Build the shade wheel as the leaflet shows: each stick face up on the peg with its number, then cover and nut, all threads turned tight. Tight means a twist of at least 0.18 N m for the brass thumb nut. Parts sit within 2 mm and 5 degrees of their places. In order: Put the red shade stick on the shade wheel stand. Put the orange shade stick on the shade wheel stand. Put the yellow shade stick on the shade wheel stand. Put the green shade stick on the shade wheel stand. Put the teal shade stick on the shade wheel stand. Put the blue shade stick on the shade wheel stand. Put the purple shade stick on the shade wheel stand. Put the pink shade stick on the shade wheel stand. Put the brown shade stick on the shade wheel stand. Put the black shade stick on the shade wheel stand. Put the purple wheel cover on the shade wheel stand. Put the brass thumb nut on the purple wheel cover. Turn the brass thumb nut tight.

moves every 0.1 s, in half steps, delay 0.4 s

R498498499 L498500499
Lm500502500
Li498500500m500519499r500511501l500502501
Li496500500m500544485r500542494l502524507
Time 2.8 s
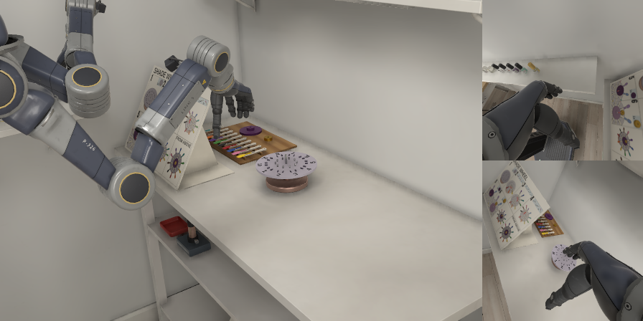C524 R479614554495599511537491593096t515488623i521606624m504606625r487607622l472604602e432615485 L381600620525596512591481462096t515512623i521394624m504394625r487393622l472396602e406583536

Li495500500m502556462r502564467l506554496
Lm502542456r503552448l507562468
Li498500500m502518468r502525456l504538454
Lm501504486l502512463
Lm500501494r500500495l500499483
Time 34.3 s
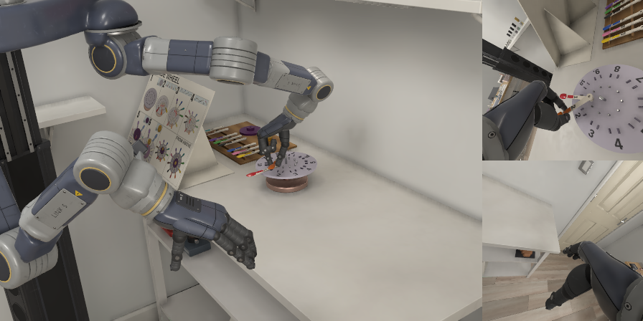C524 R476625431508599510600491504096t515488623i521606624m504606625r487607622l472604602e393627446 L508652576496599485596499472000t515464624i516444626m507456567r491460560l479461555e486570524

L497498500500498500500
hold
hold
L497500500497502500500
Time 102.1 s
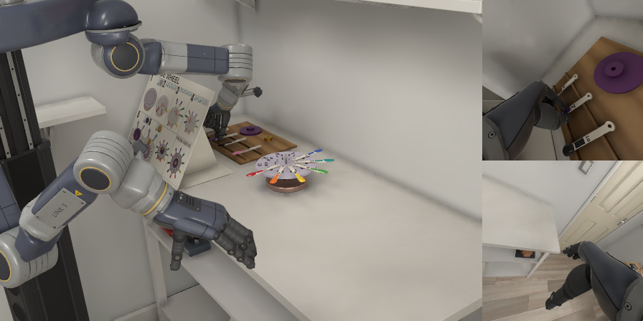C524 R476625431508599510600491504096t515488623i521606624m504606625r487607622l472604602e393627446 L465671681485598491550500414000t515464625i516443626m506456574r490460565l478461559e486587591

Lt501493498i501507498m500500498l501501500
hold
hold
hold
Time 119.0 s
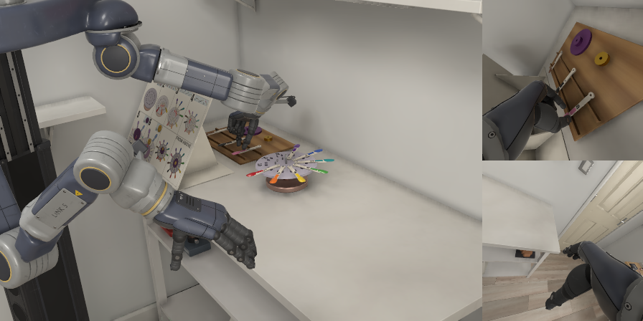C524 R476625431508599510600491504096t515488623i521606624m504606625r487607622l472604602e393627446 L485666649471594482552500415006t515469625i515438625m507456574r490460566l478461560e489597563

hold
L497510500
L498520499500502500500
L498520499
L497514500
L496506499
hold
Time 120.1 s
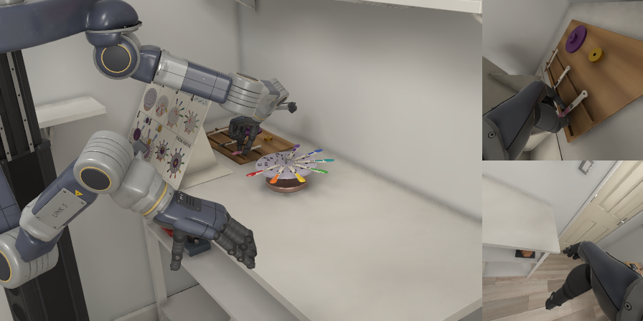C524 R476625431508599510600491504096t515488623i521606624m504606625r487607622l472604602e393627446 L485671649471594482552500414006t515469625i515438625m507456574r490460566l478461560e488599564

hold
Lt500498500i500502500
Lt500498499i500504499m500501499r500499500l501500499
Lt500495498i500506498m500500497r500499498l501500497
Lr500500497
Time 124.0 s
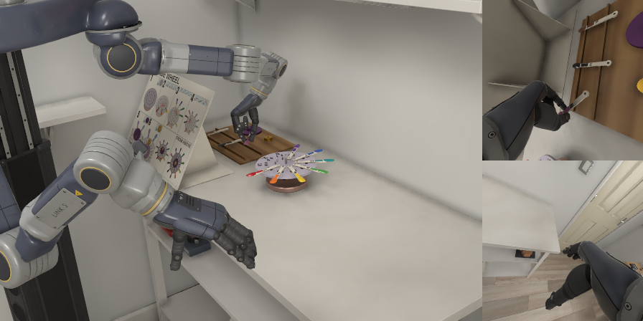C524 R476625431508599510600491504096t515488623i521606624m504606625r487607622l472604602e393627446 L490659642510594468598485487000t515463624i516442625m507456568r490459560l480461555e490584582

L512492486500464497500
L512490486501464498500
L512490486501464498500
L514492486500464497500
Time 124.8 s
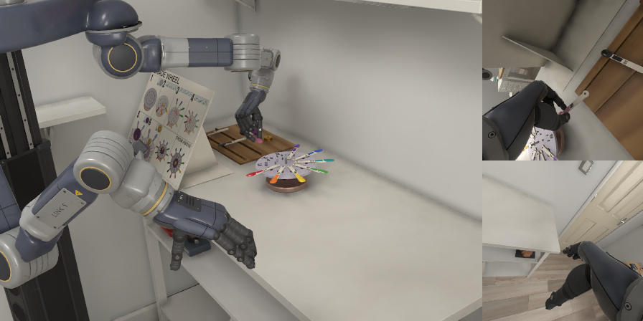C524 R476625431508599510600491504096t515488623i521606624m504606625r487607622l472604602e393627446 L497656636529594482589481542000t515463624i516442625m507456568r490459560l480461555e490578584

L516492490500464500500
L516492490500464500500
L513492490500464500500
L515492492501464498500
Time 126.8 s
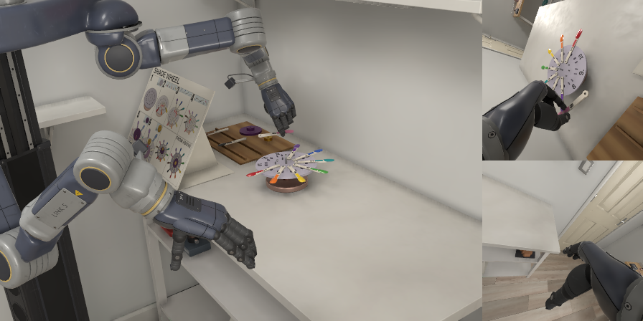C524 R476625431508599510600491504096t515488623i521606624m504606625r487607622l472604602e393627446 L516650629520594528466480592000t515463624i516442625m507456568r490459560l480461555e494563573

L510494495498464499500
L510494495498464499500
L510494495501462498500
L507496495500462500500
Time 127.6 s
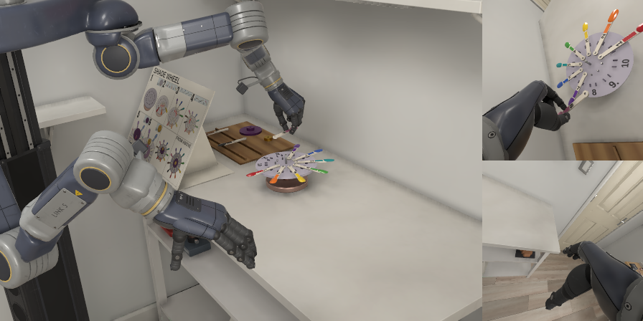C524 R476625431508599510600491504096t515488623i521606624m504606625r487607622l472604602e393627446 L522648627502594534421481559000t515463624i516442625m507456568r490459560l480461555e494558562

L503496497500464497500
L501496496500464497500
L500498494500464497500
L495500493501462496500
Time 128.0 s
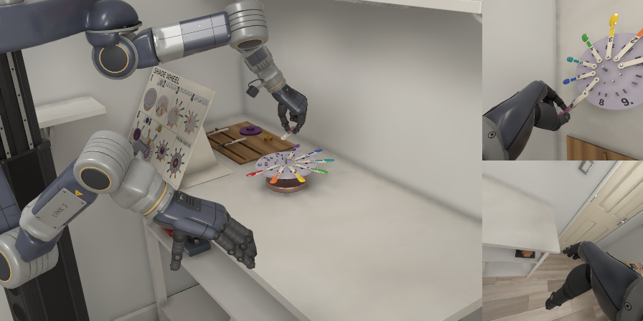C524 R476625431508599510600491504096t515488623i521606624m504606625r487607622l472604602e393627446 L523648627494594533409481537000t515463624i516442625m507456568r490459560l480461555e494557557

L491500492501464496500
L485500490502464494500
L475504486505464491500
L462510483505468488500
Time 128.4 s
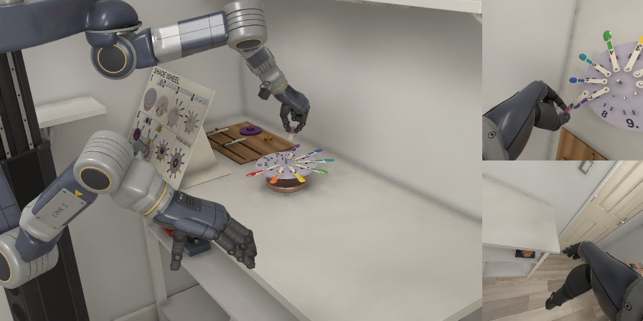C524 R476625431508599510600491504096t515488623i521606624m504606625r487607622l472604602e393627446 L524648625487595530402484507000t515463624i516442625m507456568r490459560l480461555e493556550

L449518480506478487500
L443522480507486485500
L459522489506494490500
L480522496504498495500
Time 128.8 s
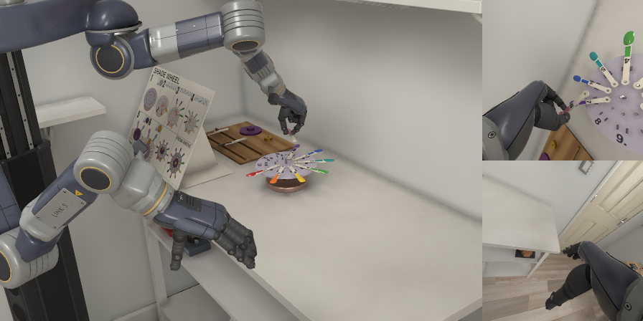C524 R476625431508599510600491504096t515488623i521606624m504606625r487607622l472604602e393627446 L519649623484595527403490479000t515463624i516442625m507456568r490459560l480461555e492556542

L491516498
hold
hold
hold
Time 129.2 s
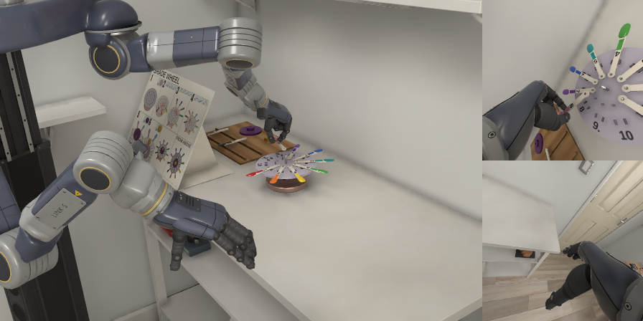C524 R476625431508599510600491504096t515488623i521606624m504606625r487607622l472604602e393627446 L511653620490595530405499470000t515463624i516442625m507456568r490459560l480461555e490564535

L497500500504500501500
L497504500507502501500
L497504500506502502500
L497502500506500502500
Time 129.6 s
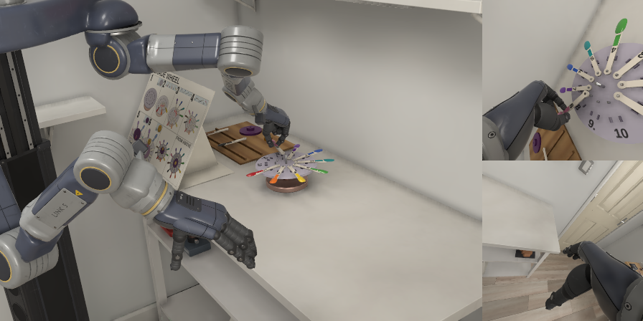C524 R476625431508599510600491505096t515488623i521606624m504606625r487607622l472604602e393627446 L510655620490595531405500469000t515463624i516442625m507456568r490459560l480461555e490567534

hold
L497500500
hold
hold
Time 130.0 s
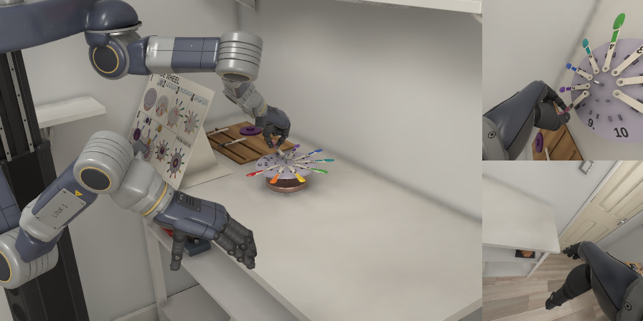C524 R476625431508599510600491504096t515488623i521606624m504606625r487607622l472604602e393627446 L510656620489593535405500470000t515463624i516442625m507456568r490459560l480461555e490569532

hold
L497504500
L497510500498502499500
L498510499
L497506497
L498502496
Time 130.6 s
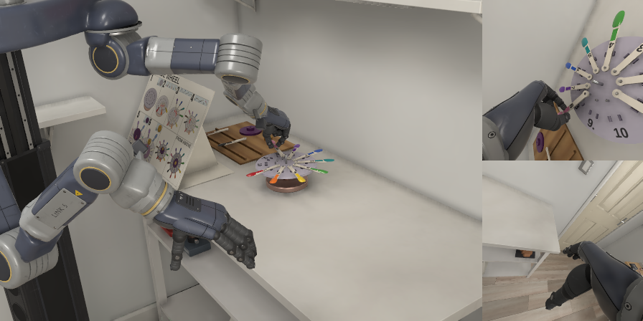C524 R476625431508599510600491504096t515488623i521606624m504606625r487607622l472604602e393627446 L510656620489593536405500470000t515463624i516442625m507456568r490459560l480461555e489570531

L498500496
L498502499503500500500
L497506500504500501500
L497504500504500501500
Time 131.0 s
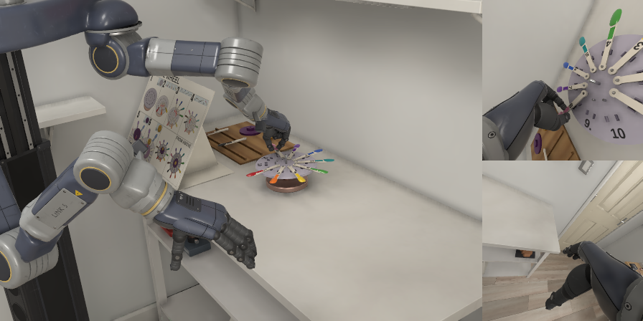C524 R476625431508599510600491504096t515488623i521606624m504606625r487607622l472604602e393627446 L510658620489593535404500471000t515463624i516442625m507456568r490459560l480461555e489572531

hold
hold
hold
Lt500497499i500503499
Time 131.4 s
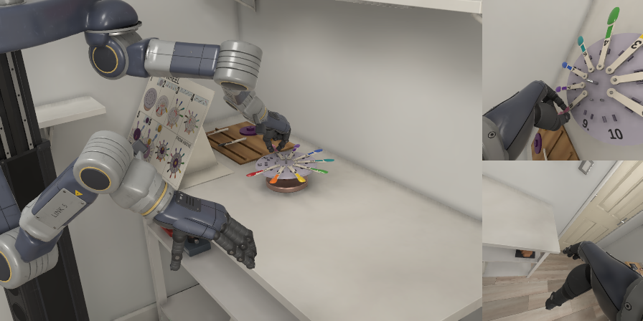C524 R476625431508599510600491504096t515488623i521606624m504606625r487607622l472604602e393627446 L510660620489592537404500471000t515463624i516442625m507456568r490459560l480461555e488574530

L497496500t499500500i500501500
Lt500501500i500498500
L498494499t500503500i500497500
hold
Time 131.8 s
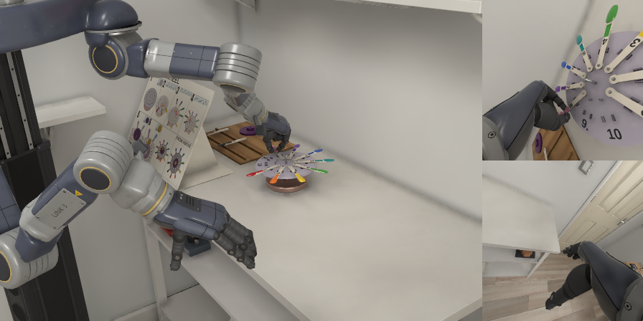C524 R476625431508599510600491504096t515488623i521606624m504606625r487607622l472604602e393627446 L510660619489592538404500471000t515463624i516442625m507456568r490459560l480461555e488574529

L497494500
L497488500t500502500m500500502r500500502l500500502
L500482503m500501504
L511480509496494502500
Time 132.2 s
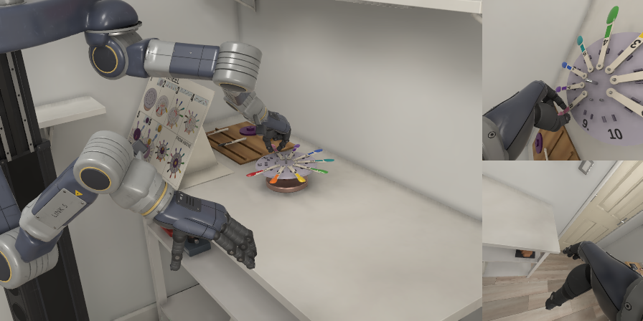C524 R476625431508599510600491504096t515488623i521606624m504606625r487607622l472604602e393627446 L510659619489592538404500471002t515465624i516440625m507456568r490459560l480461555e488574529

L523478517489490504500m500501503r500500502l500500502
L539482528482490506500m499500502r500500502
L550486540478494507500m499500502r500500502e518426602
L540488542481510507500r500500502l500500501e512470584
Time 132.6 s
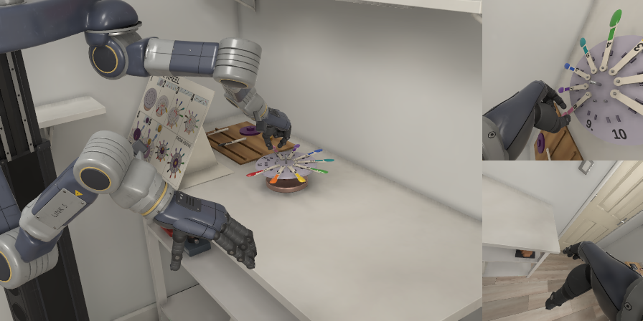C524 R476625431508599510600491504096t515488623i521606624m504606625r487607622l472604602e393627446 L511656620487592536405499469004t515468624i516439625m507457571r490460562l479461557e489569531

L520494535486526507500m500499501r500500502l500500501e508498565
L502500523490534505500m500499501
L495500515493536502500
L491500511493536502500
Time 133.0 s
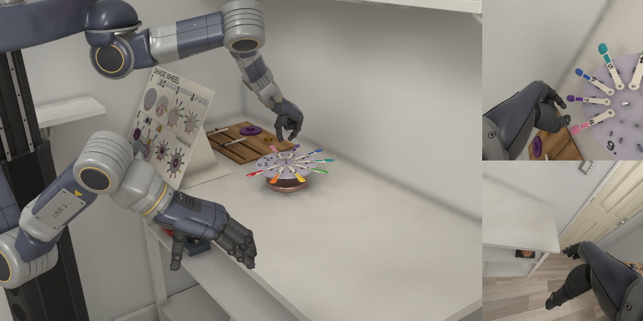C524 R476625431508599510600491504096t515488623i521606624m504606625r487607622l472604602e393627446 L521653627482596522406490469004t515468624i516439625m506457573r490460564l479461559e493555550

L488502511495534503500
L485502511496534502500
L484502510496536502500
L485500508497536500500
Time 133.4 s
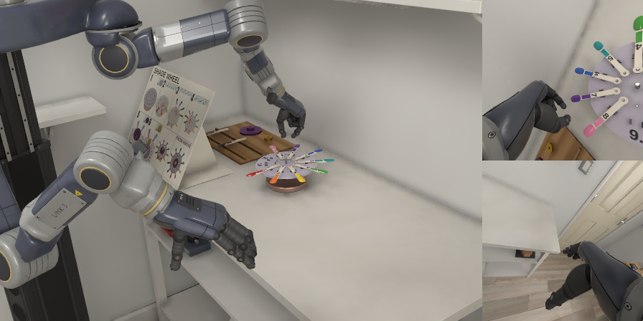C524 R476625431508599510600491504096t515488623i521606624m504606625r487607622l472604602e393627446 L521653631484597521401485496005t515468624i516439625m506456574r490460566l479461559e494557561

L484500507497536500500
L481502507497536503500
L482502509497534503500
L484500507499534502500
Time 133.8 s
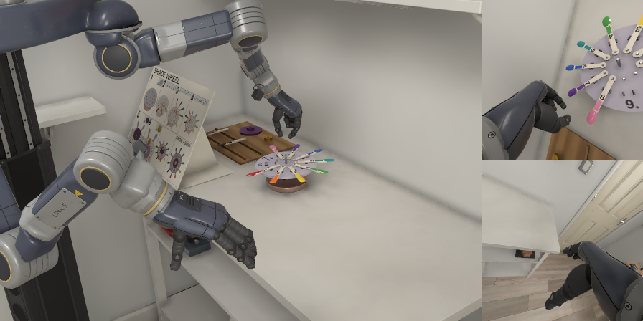C524 R476625431508599510600491504096t515488623i521606624m504606625r487607622l472604602e393627446 L519654634488597522403483520005t515468624i516439625m506456574r490460566l479461559e494558567

L482500506499536502500
L481500507499536502500
L481502507499536502500
L481502507497536500500
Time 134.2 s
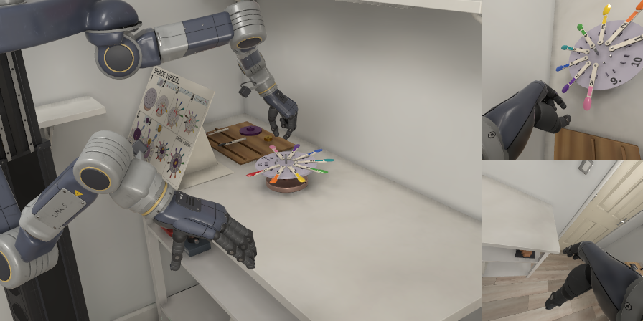C524 R476625431508599510600491504096t515488623i521606624m504606625r487607622l472604602e393627446 L515655636493597523414482549005t515468624i516439625m506456574r490460566l479461559e493561576

L481500507497534500500
L479500506499534502500
L479500506499536502500
L481500507499536502500
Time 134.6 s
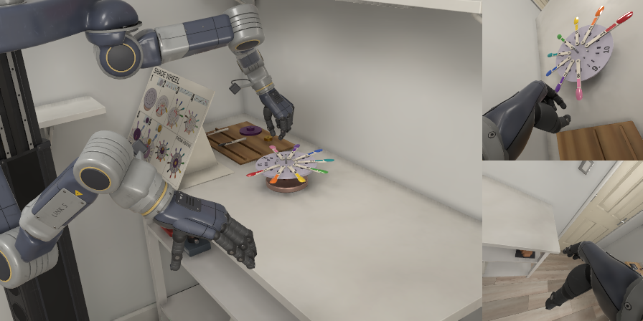C524 R476625431508599510600491504096t515488623i521606624m504606625r487607622l472604602e393627446 L512656637499597523432482571005t515468624i516439625m506456574r490460566l479461559e492564582

L481500507499536502500
L479502509500536500500
L479500509500536500500
L479500509499534502500
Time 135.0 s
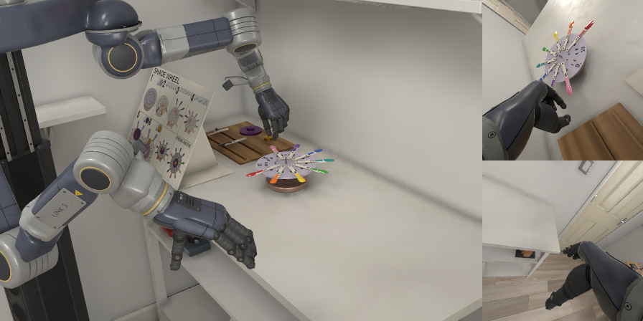C524 R476625431508599510600491504096t515488623i521606624m504606625r487607622l472604602e393627446 L508656639503598522451482585005t515468624i516439625m506456574r490460566l479461559e490566586

L479500506499534502500
L481500507499536502500
L479500509499536502500
L479500509499536502500e491500513
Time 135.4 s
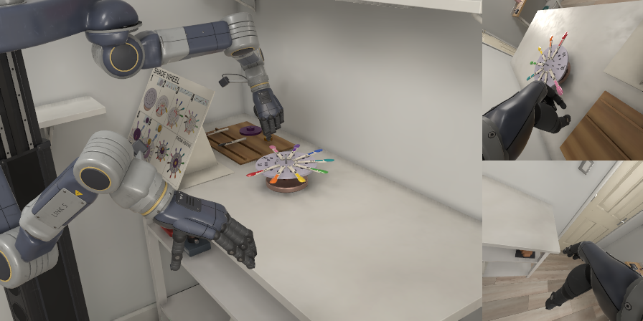C524 R476625431508599510600491504096t515488623i521606624m504606625r487607622l472604602e393627446 L504656641509598519480483596005t515468624i516439625m506456574r490460566l479461559e488569591

L479500509500536500500
L481498510500534500500
L478500510499534502500
L481500510499536502500
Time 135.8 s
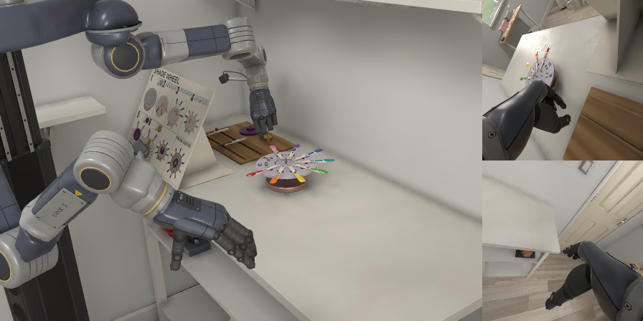C524 R476625431508599510600491504096t515488623i521606624m504606625r487607622l472604602e393627446 L500657642513598515508484598005t515468624i516439625m506456574r490460566l479461559e487571594

L481498510500536503500
L478498510500536503500
L481500510499536502500
L480498512499534502500
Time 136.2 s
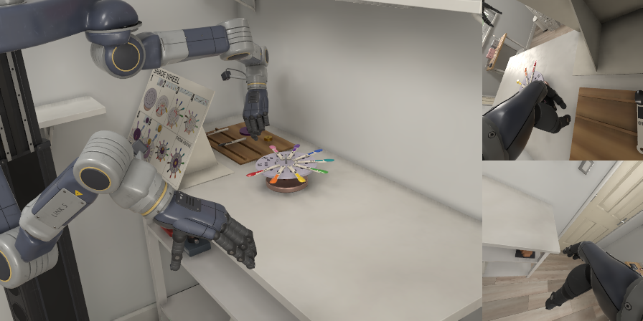C524 R476625431508599510600491504096t515488623i521606624m504606625r487607622l472604602e393627446 L497657644516598511531484594005t515468624i516439625m506456574r490460566l479461559e486573595

L480498512499534502500
L481498513499536502500
L480498514500536503500
L480498514500536503500
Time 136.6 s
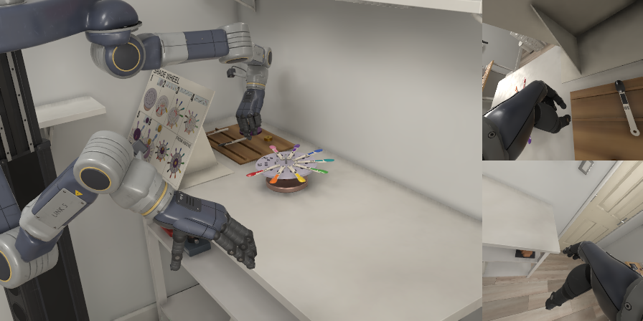C524 R476625431508599510600491504096t515488623i521606624m504606625r487607622l472604602e393627446 L492657647517598505559486580005t515468624i516439625m506456574r490460566l479461559e485576596

L481496516500536503500
L481496516499536504500
L480496517499534504500
L480496520499534504500
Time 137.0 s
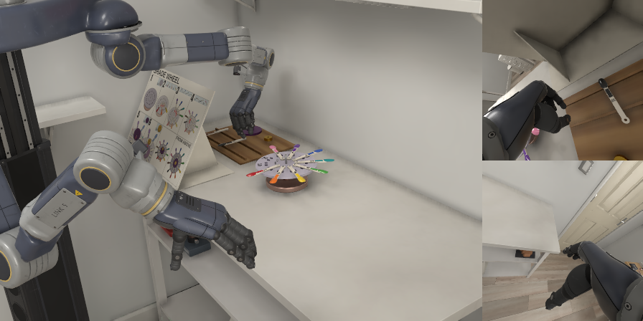C524 R476625431508599510600491504096t515488623i521606624m504606625r487607622l472604602e393627446 L489657649516599501577487563005t515468624i516439625m506456574r490460566l479461559e485577596

L482496521500536503500
L482496524502536504500
L481494528500534506500
L481492531500534506500
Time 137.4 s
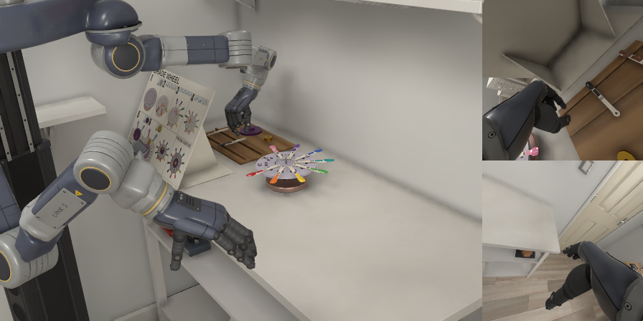C524 R476625431508599510600491504096t515488623i521606624m504606625r487607622l472604602e393627446 L485656654512599495593491537005t515468624i516439625m506456574r490460566l479461559e486579594

L480492536502536507500
L479494540502536507500
L481496541502532504500
L482496537502528504500
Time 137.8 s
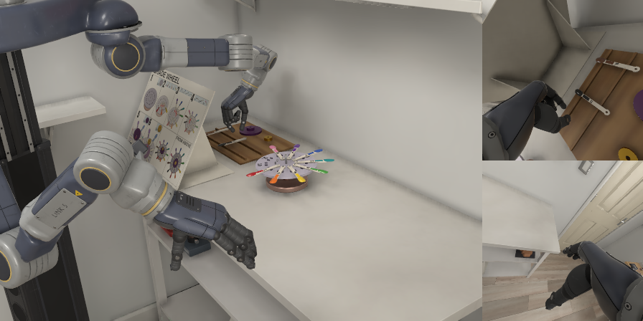C524 R476625431508599510600491504096t515488623i521606624m504606625r487607622l472604602e393627446 L481655660506600493599494510005t515468624i516439625m506456574r490460566l479461559e486581593

L485496530502522504500
L490496518502512501500
hold
hold
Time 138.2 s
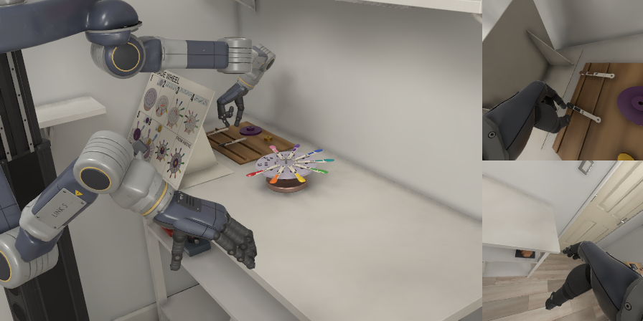C524 R476625431508599510600491504096t515488623i521606624m504606625r487607622l472604602e393627446 L477655668501600493599498487005t515468624i516439625m506456574r490460566l479461559e485583594

hold
L494492500502506507500
L492486503504512514500
L489486507507516519500
L487488515509520523500
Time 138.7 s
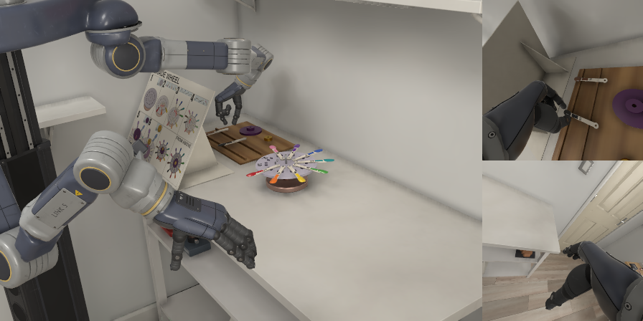C524 R476625431508599510600491504096t515488623i521606624m504606625r487607622l472604602e393627446 L476654671499600493598500479005t515468624i516439625m506456574r490460566l479461559e485583595

L488492529509522523500
L488496545510524519500
L487500555508528515500
L486502556508532509500
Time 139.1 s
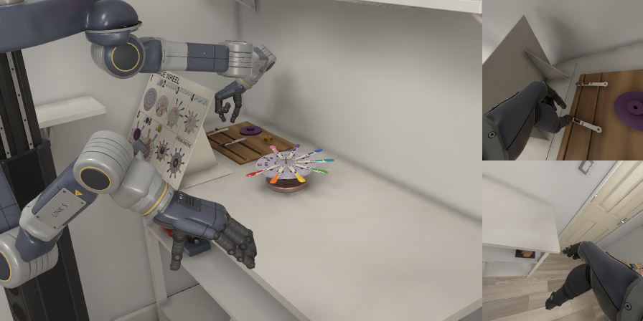C524 R476625431508599510600491504096t515488623i521606624m504606625r487607622l472604602e393627446 L474652673487599498595512470005t515468624i516439625m506456574r490460566l479461559e486586592

L483504548506532505500
L481502534504534501500
L479500522504534498500
L477500515503534497500
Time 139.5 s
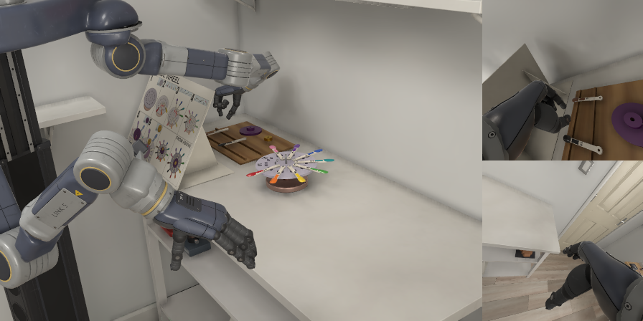C524 R476625431508599510600491505096t515488623i521606624m504606625r487607622l472604602e393627446 L471651684474596508584527453005t515468624i516439625m506456574r490460566l479461559e483591594

L472502511498534496500
L469504505495534496500
L467508501492532494500
L465512501487526491500
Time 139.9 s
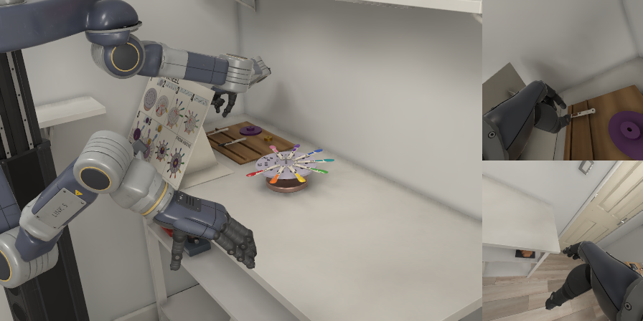C524 R476625431508599510600491504096t515488623i521606624m504606625r487607622l472604602e393627446 L468652691475596516571529436005t515468624i516439625m506456574r490460566l479461559e484593590

L468520504479514490500
L474530506474504488500e480464557
L484534507475498489500
L489536507481494492500
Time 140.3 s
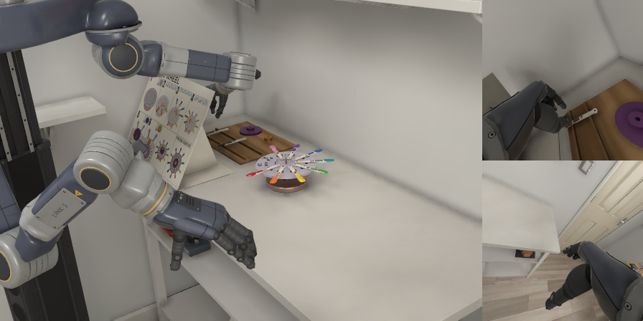C524 R476625431508599510600491504096t515488623i521606624m504606625r487607622l472604602e393627446 L461654693485597517551523417005t515468624i516439625m506456574r490460566l479461559e487586588

L495532503
L496526499497498497500
L497514497
hold
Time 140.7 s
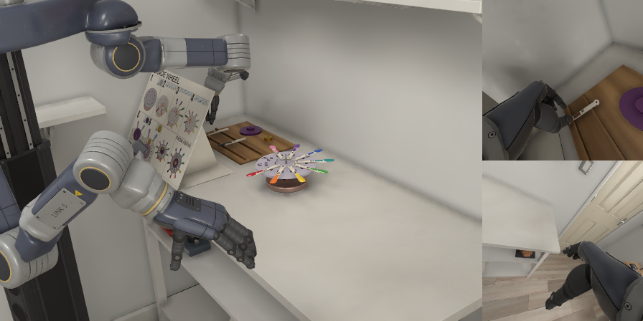C524 R476625431508599510600491505096t515488623i521606624m504606625r487607622l472604602e393627446 L457660693492600501550505413005t515468624i516439625m506456574r490460566l479461559e484582597

hold
hold
L497500500
hold
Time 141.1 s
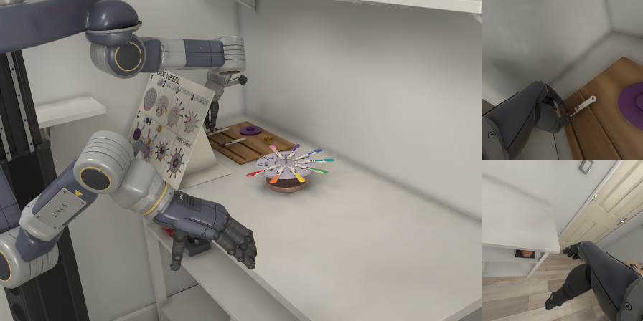C524 R476625431508599510600491504096t515488623i521606624m504606625r487607622l472604602e393627446 L457666693494600496552500414005t515468624i516439625m506456574r490460566l479461559e481584601

L497498500
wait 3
L498510499
L500520497500498500500
L497520497
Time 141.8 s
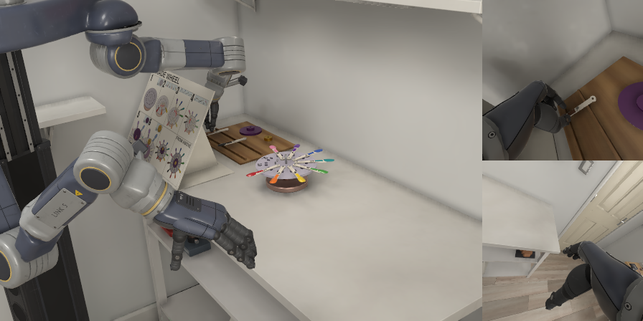C524 R476625431508599510600491504096t515488623i521606624m504606625r487607622l472604602e393627446 L457666694494600496552500414005t515468624i516439625m506456574r490460566l479461559e481584601

L497514500
L497506500
hold
hold
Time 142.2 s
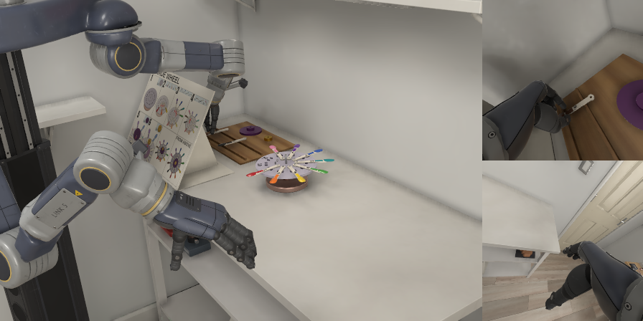C524 R476625431508599510600491504096t515488623i521606624m504606625r487607622l472604602e393627446 L457670693494600496552500415005t515468624i516439625m506456574r490460566l479461559e480587601

L498500499
Lt500496500i500503500
Lt500495500i500504500
Li500504500
Lt500496500i500504500
Lt500498499i500503499
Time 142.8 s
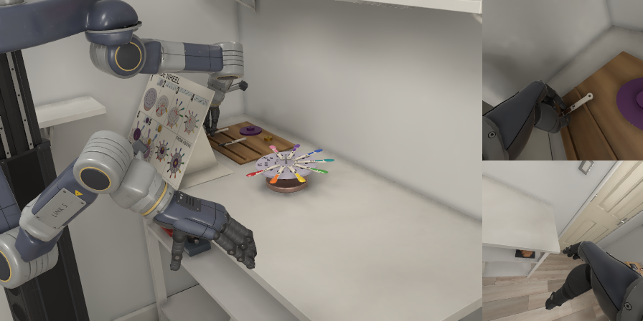C524 R476625431508599510600491504096t515488623i521606624m504606625r487607622l472604602e393627446 L457671693494600496552500415005t515468624i516439625m506456574r490460566l479461559e480588601

Lt501494498i501506498m500500497r500500498l500499498
Lr500500497l501500497
Lt501492498i501506498m500500497l501500497
Lm500500497r500500497l501500498
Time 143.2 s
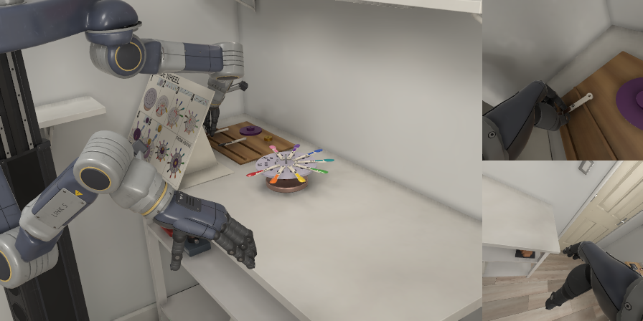C524 R476625431508599510600491504096t515488623i521606624m504606625r487607622l472604602e393627446 L457671693494600496552500415000t515464625i516442626m506456574r490460566l479461559e480588601

Lm500500497r500500497l500500498
Lm500500497l500500498
Lm500500497r500500498l501501500
Lm500500498
